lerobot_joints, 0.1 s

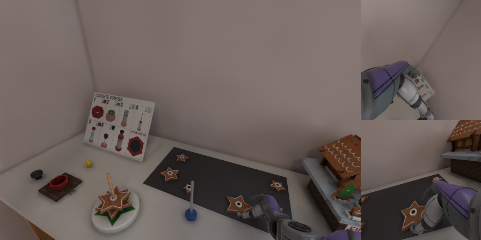R joints 34 66 -44 116 -8 -55 148, 502 -316 37, 63 37 -68, 50 -86 0, 47, tips 15 5 124, 15 89 125, 6 44 74, -10 40 66. L joints 106 57 -17 113 73 -92 100, 482 240 594, 52 -76 -40, -83 -56 0, 96, tips 15 12 123, 21 -106 124, 4 -106 125, -13 -107 122. Torso joints 451. Base. Camera 167 -18 548, 88 -18 -44, -20 -98 0
{"right_j1.pos": 33.5, "right_j2.pos": 66.3, "right_j3.pos": -44.4, "right_j4.pos": 115.8, "right_j5.pos": -7.8, "right_j6.pos": -54.8, "right_j7.pos": 148.3, "right_grip.pos": 49, "right_thumb_x.pos": 14.9, "right_thumb_y.pos": 4.7, "right_thumb_z.pos": 124.3, "right_index_x.pos": 14.8, "right_index_y.pos": 88.6, "right_index_z.pos": 125.3, "right_middle_x.pos": 6.4, "right_middle_y.pos": 43.9, "right_middle_z.pos": 74.2, "right_ring_x.pos": -9.9, "right_ring_y.pos": 40.4, "right_ring_z.pos": 65.9, "left_j1.pos": 105.9, "left_j2.pos": 57.3, "left_j3.pos": -17.1, "left_j4.pos": 113.5, "left_j5.pos": 72.6, "left_j6.pos": -92.0, "left_j7.pos": 100.5, "left_grip.pos": 100, "left_thumb_x.pos": 15.0, "left_thumb_y.pos": 12.0, "left_thumb_z.pos": 123.1, "left_index_x.pos": 21.1, "left_index_y.pos": -105.6, "left_index_z.pos": 124.2, "left_middle_x.pos": 3.9, "left_middle_y.pos": -106.2, "left_middle_z.pos": 125.3, "left_ring_x.pos": -12.6, "left_ring_y.pos": -106.9, "left_ring_z.pos": 121.5, "t1.pos": 451.3, "forward.pos": 0.0, "left.pos": 0.0, "turn_left.pos": 0.0}

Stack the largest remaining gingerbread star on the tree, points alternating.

{"right_j1.pos": 34.6, "right_j2.pos": 62.5, "right_j3.pos": -45.0, "right_j4.pos": 112.2, "right_j5.pos": -9.1, "right_j6.pos": -53.9, "right_j7.pos": 146.9, "right_grip.pos": 49, "right_thumb_x.pos": 14.9, "right_thumb_y.pos": 4.8, "right_thumb_z.pos": 124.3, "right_index_x.pos": 14.9, "right_index_y.pos": 88.8, "right_index_z.pos": 125.3, "right_middle_x.pos": 6.4, "right_middle_y.pos": 43.9, "right_middle_z.pos": 74.3, "right_ring_x.pos": -9.8, "right_ring_y.pos": 40.4, "right_ring_z.pos": 66.0, "left_j1.pos": 105.9, "left_j2.pos": 57.3, "left_j3.pos": -17.1, "left_j4.pos": 113.5, "left_j5.pos": 72.6, "left_j6.pos": -92.0, "left_j7.pos": 100.5, "left_grip.pos": 100, "left_thumb_x.pos": 15.0, "left_thumb_y.pos": 12.0, "left_thumb_z.pos": 123.1, "left_index_x.pos": 21.1, "left_index_y.pos": -105.6, "left_index_z.pos": 124.2, "left_middle_x.pos": 3.9, "left_middle_y.pos": -106.2, "left_middle_z.pos": 125.3, "left_ring_x.pos": -12.6, "left_ring_y.pos": -106.9, "left_ring_z.pos": 121.5, "t1.pos": 451.3, "forward.pos": 0.0, "left.pos": 0.0, "turn_left.pos": 0.0}
